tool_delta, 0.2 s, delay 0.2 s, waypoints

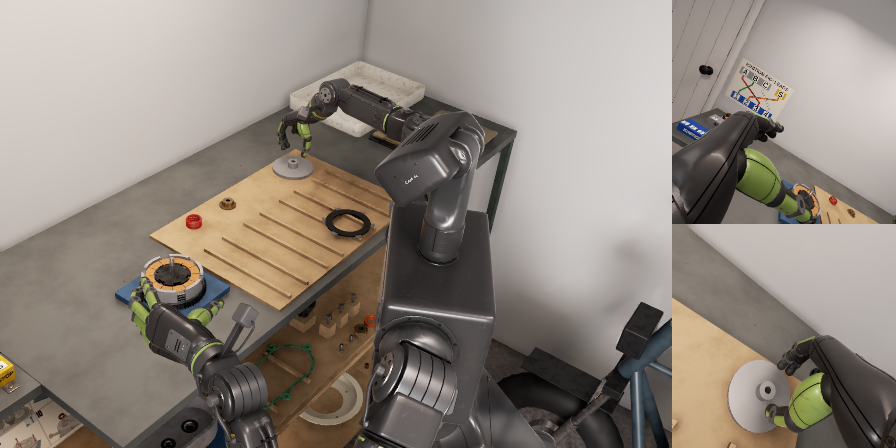R -20 1033 1777, 0 100 0, -80 0 60, 47, tips 15 16 124, 24 78 126, 7 78 126, -10 40 66, -22 39 60. L -170 803 905, -5 24 97, 97 24 -1, 96, tips 15 12 123, 21 -106 124, 4 -106 125, -13 -107 122, -28 -104 102. Base. Camera 1107, 5 58 81, 100 -9 0

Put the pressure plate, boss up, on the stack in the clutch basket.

R500500515500500500499t500500500r500500500l500501500 L500500500500500500500 B500500500
